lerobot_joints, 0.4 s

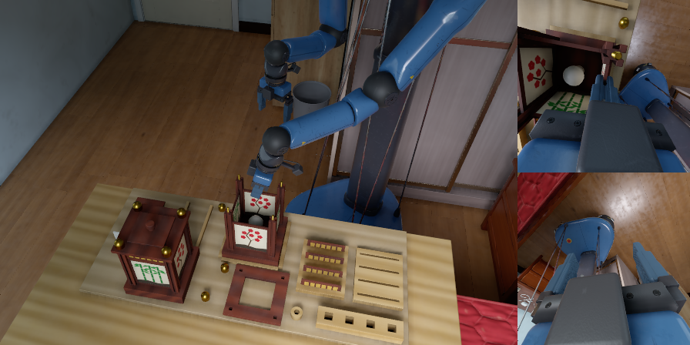R joints 2 -19 128 0 -109 -3, 310 -225 983, 1 0 -100, 0 -100 0, 94. L joints -27 34 51 9 -74 -39, 590 -79 928, 11 -22 -97, -90 -44 0, 4. Torso joints 827. Base. Camera 1278 475 1940, -54 -43 -72, -62 78 0
{"right_j1.pos": 2.4, "right_j2.pos": -18.9, "right_j3.pos": 128.2, "right_j4.pos": -0.1, "right_j5.pos": -109.0, "right_j6.pos": -2.5, "right_grip.pos": 100, "left_j1.pos": -26.8, "left_j2.pos": 33.8, "left_j3.pos": 50.9, "left_j4.pos": 8.7, "left_j5.pos": -73.6, "left_j6.pos": -39.0, "left_grip.pos": 4, "t1.pos": 827.1, "forward.pos": 0.0, "left.pos": 0.0, "turn_left.pos": 0.0}

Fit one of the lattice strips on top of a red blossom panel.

{"right_j1.pos": 2.4, "right_j2.pos": -19.0, "right_j3.pos": 128.3, "right_j4.pos": 0.0, "right_j5.pos": -109.0, "right_j6.pos": -2.5, "right_grip.pos": 100, "left_j1.pos": -26.9, "left_j2.pos": 33.6, "left_j3.pos": 51.1, "left_j4.pos": 8.7, "left_j5.pos": -73.4, "left_j6.pos": -39.0, "left_grip.pos": 23, "t1.pos": 827.0, "forward.pos": 0.0, "left.pos": 0.0, "turn_left.pos": 0.0}
